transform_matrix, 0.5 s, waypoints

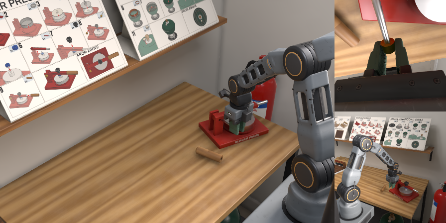R 421 -128 92, -1 1 -100, -13 -99 -1, 19. Base. Camera -263 987 1068, 55 -60 -57, -74 -68 0
matrix: 0.991 -0.134 -0.005 0.421 -0.134 -0.991 0.009 -0.128 -0.006 -0.008 -1.000 0.092; gripper: 0.019
base: 0.000 0.000 0.000

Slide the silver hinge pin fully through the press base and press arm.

matrix: 0.961 -0.276 0.001 0.421 -0.276 -0.961 0.004 -0.111 0.000 -0.004 -1.000 0.093; gripper: 0.001
